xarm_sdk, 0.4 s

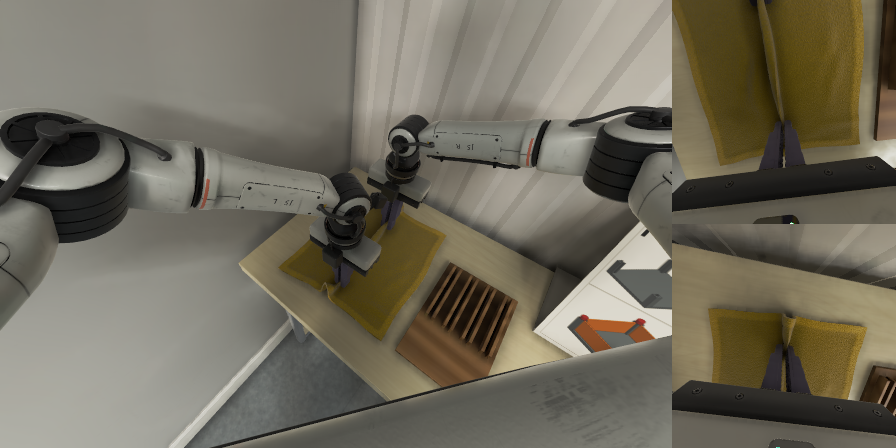R 546 -240 17, 0 0 -100, -76 -65 0, 7. L 414 -88 18, 0 0 -100, -77 -64 0, 5. Base. Head -12 52. Camera 144 -16 573, 60 -13 -79, -21 -98 0
right.set_servo_cartesian([545.9, -240.1, 17.1, -179.8, 0.0, -49.7])
right.set_gripper_position(49)
left.set_servo_cartesian([413.9, -88.4, 17.6, -180.0, 0.2, -50.0])
left.set_gripper_position(32)
base.move(0.0, 0.0, 0.0)
head.move(-12.1, 51.9)

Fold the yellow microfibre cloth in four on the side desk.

right.set_servo_cartesian([546.3, -240.4, 59.1, -179.8, 0.0, -49.7])
right.set_gripper_position(41)
left.set_servo_cartesian([414.3, -87.8, 59.5, -180.3, 0.5, -49.4])
left.set_gripper_position(35)
base.move(-0.2, 0.0, 0.0)
